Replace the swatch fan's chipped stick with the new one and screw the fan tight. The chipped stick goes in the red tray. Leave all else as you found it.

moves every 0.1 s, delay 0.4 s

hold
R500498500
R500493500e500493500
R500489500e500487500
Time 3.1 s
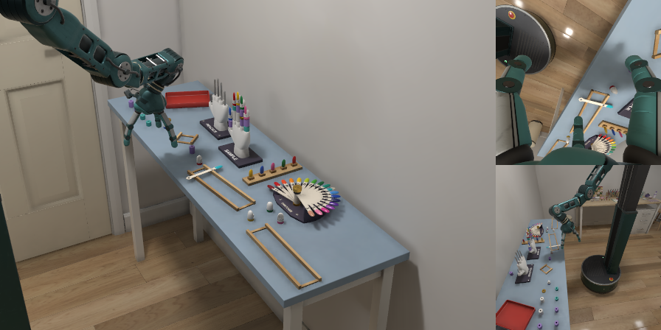C530 R424738708500600500590500544148t500416653i573542653m427542653e408663660

R500490500e500488500
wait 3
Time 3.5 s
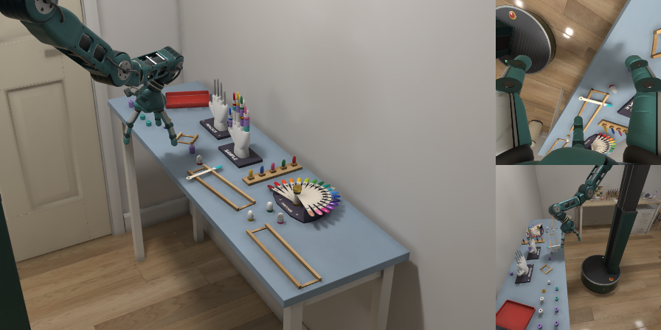C530 R424736708500600500590500544148t500416653i573542653m427542653e408662660

hold
hold
hold
hold
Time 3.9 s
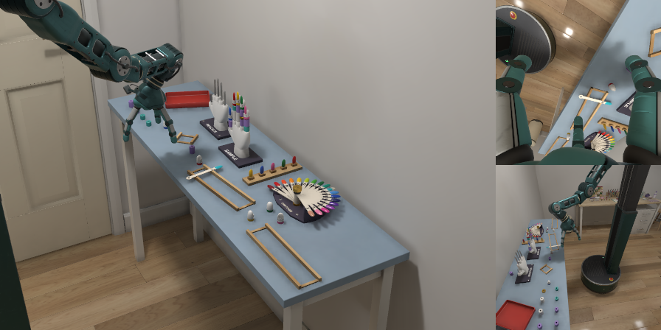C530 R424734708500600500590500544148t500416653i573542653m427542653e408659660

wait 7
R499502497500510500500t500504500i496498500m504498500
R497504494500521500500t500510500i492495500m508495500
R496506491500533500500t500512500i490494500m510494500
R495507489500542500500t500510500i491495500m509495500
R494508487500546500500t500507500i491495500m509495500
R494508486501547500500t500505500i491495500m509495500
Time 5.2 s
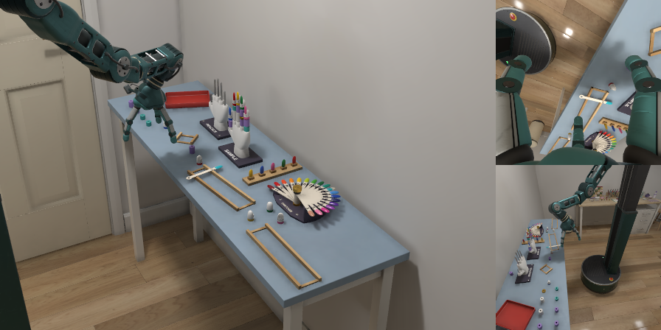C530 R424734708500600500591500542148t500416653i573542653m427542653e408660659

R494509487501547500500t500505500i491495500m509495500
R494509487500546500500t500506500i491495500m509495500
R494508487500546500500t500507500i491495500m509495500
R494508487500546500500t500508500i490494500m510494500
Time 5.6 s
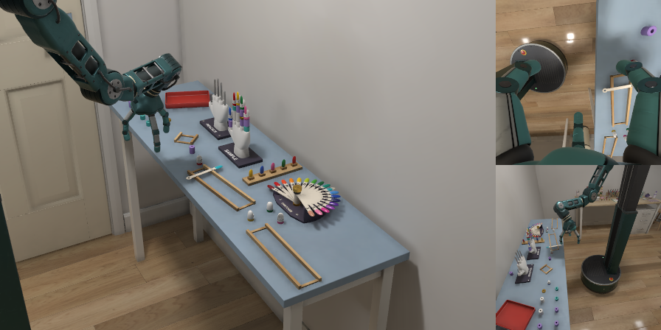C530 R422738703500600499598500482123t500430653i560535653m440535653e403671646

R494509487500547500500t500508500i490494500m510494500
R494508488500545499500t500508500i490494498m510494498
R495506491500537499500t500508500i490494493m510494493
R496504494501526500500t500508500i490494488m510494488
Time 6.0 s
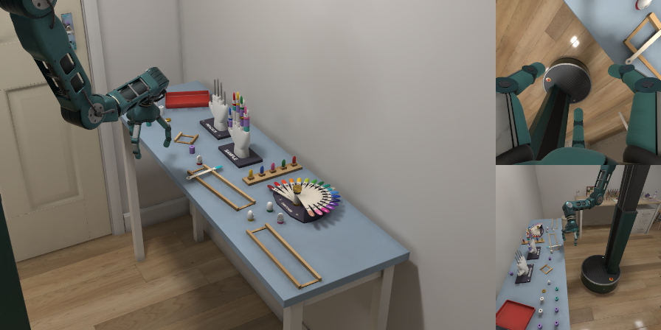C530 R419741698500600500563500422102t500437653i550529653m450529653e394679630

R498503497501514500500t500509499i489494486m511494486
R499502499500505500500t500512493i490494490m510494490
Rt500512489i497498495m503498495
R500500500t500511486i498499498m502499498
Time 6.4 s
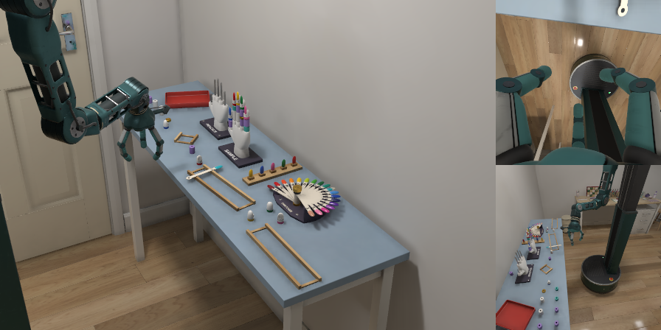C530 R417745693500600499504499400077t500447653i538522651m462522651e385682618

Rt500512489i498499499m502499499
Rt500510496i495497497m505497497 B503500497
Rt500510500i483490490m517490490 B512500488
Rt500495503i499500500m501500500 B523499474
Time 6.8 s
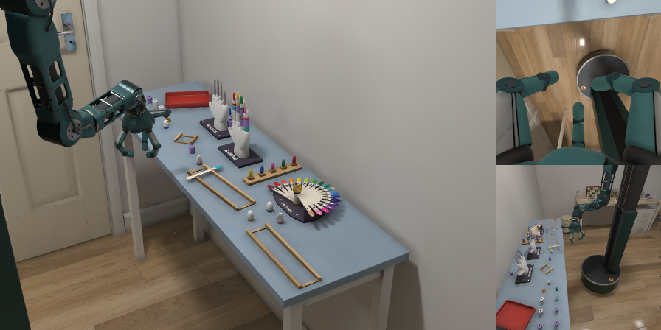C530 R416745692500600500491500400050t500460647i526515637m474515637e383683616

Rt500497498 B535499462
R505502501t500500497i507504505m493504505 B545498453
Rt500503497i504502502m496502502 B553497444
B559497436
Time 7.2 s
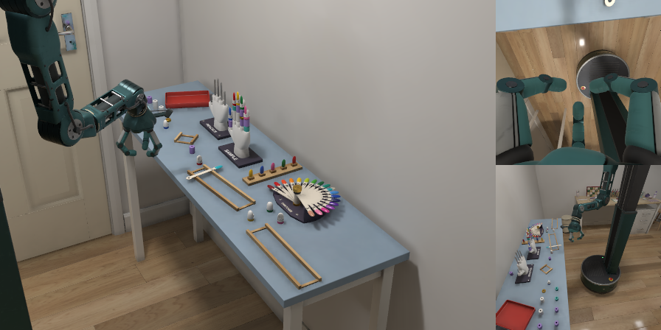C530 R419745692500600500490500401033t500473638i521512634m479512634e385683617

B563496433
R500499498 B565496430
B565496431
B563496434
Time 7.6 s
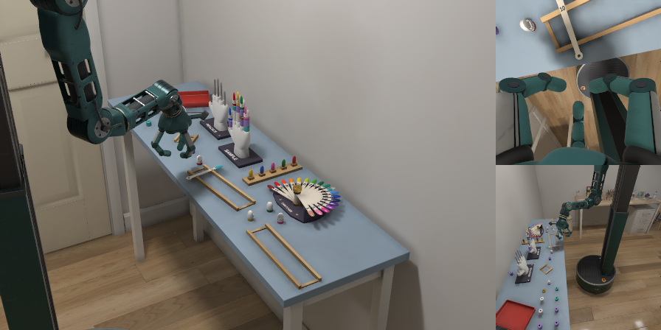C530 R444745691500600500478500402037t500472637i522513636m478513636e405683620

B558496438
B551497446
B543498456
R497499500 B534498465
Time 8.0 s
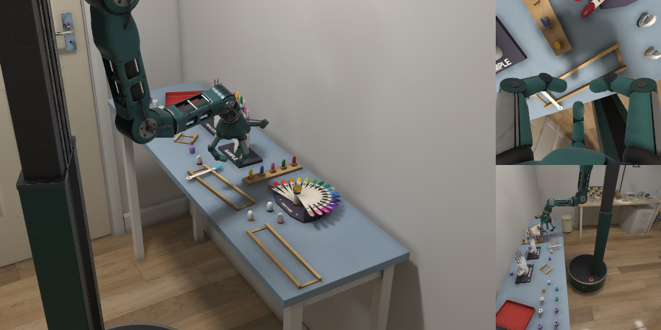C530 R492745679500600500456500410038t500472636i523513636m477513636e434683620

B523499476
B511499490
R497499502
hold
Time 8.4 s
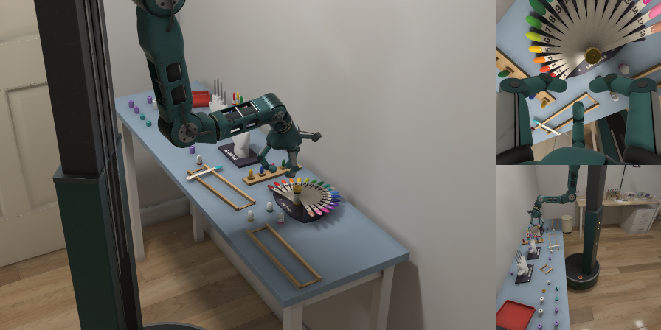C530 R523746666500600500443500418038t500472636i523513636m477513636e458683616

hold
hold
hold
hold
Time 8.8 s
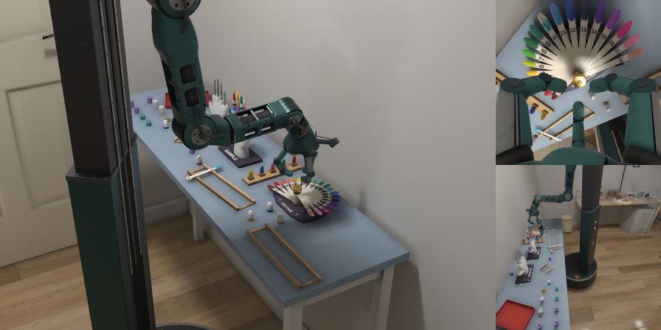C530 R534746659500600500438500421038t500473636i523513636m477513636e464683614

hold
hold
R498510499500504500500
R498520498500507500500
